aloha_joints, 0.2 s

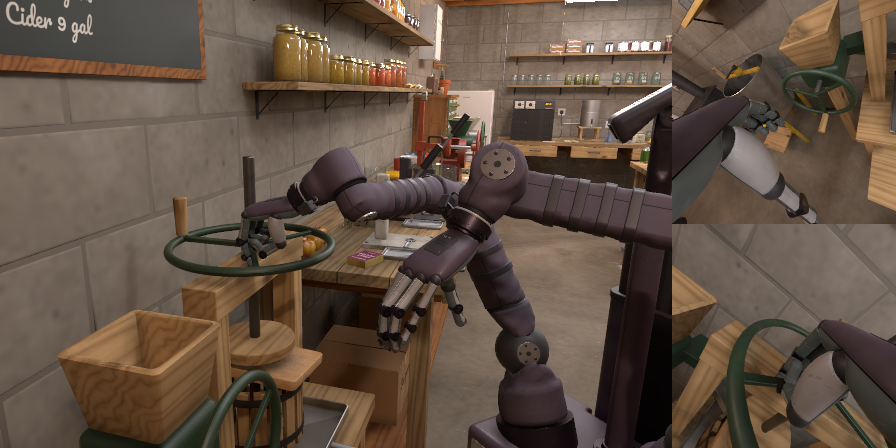R joints 30 10 51 87 -75 69 69, 633 -359 457, 23 -19 -96, 73 -62 29, 0, tips 22 46 89, 15 44 141, 7 35 80, -9 32 70, -22 31 63. L joints -26 9 29 92 -46 76 58, 489 0 442, 0 0 -100, -100 0 0, 114, tips 15 24 137, 21 -109 141, 4 -109 141, -13 -110 136, -28 -111 118. Torso joints 283. Camera 926 563 776, -44 -86 -24, -89 46 0
[-0.453, 0.153, 0.500, 1.614, -0.810, 1.319, 1.007, 1.00, 0.015, 0.024, 0.137, 0.021, -0.109, 0.141, 0.004, -0.109, 0.141, -0.013, -0.110, 0.136, -0.028, -0.111, 0.118, 0.526, 0.167, 0.883, 1.524, -1.315, 1.203, 1.206, 0.00, 0.022, 0.046, 0.089, 0.015, 0.044, 0.141, 0.007, 0.035, 0.080, -0.009, 0.032, 0.070, -0.022, 0.031, 0.063, 0.283]

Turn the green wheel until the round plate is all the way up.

[-0.453, 0.150, 0.501, 1.617, -0.811, 1.318, 1.009, 1.00, 0.015, 0.024, 0.137, 0.021, -0.109, 0.141, 0.004, -0.109, 0.141, -0.013, -0.110, 0.136, -0.028, -0.111, 0.118, 0.632, -0.102, 0.826, 1.687, -0.998, 0.998, 1.014, 0.00, 0.022, 0.047, 0.090, 0.015, 0.043, 0.141, 0.007, 0.035, 0.080, -0.008, 0.032, 0.070, -0.023, 0.032, 0.064, 0.283]
